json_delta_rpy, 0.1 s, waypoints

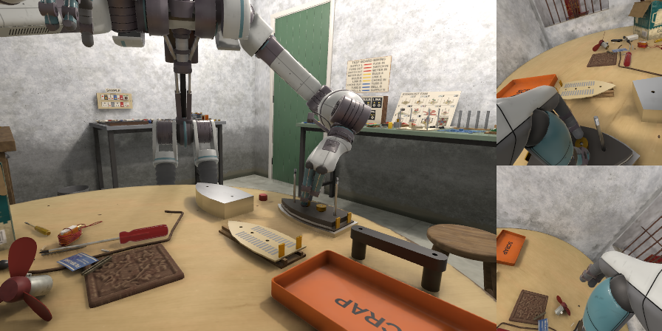R 612 -212 423, 0 0 -100, 100 0 0, 119, tips 21 -14 152, 30 130 154, 6 130 155. L 582 276 54, -18 -20 -96, -78 62 2, 6, tips 21 -39 153, 24 -77 154, 9 -54 81. Base. Camera 1236 -54 291, -95 25 -21, 25 97 0

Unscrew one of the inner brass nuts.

{"right": {"position": {"x": 0.8, "y": 0.6, "z": 1.0}}, "left": {"position": {"x": -2.7, "y": 0.6, "z": -2.0}, "rotation": {"roll": -0.2, "pitch": -0.5, "yaw": 20.0}, "grip": 0.00, "thumb": {"thumb_x": 1.6, "thumb_y": -9.3, "thumb_z": -2.2}, "index": {"index_x": 1.1, "index_y": 8.5, "index_z": -2.3}, "middle": {"middle_x": 0.0, "middle_y": -1.0, "middle_z": -2.0}}, "base": {"forward": 0.2, "left": 0.1, "turn_left": 0.0}}
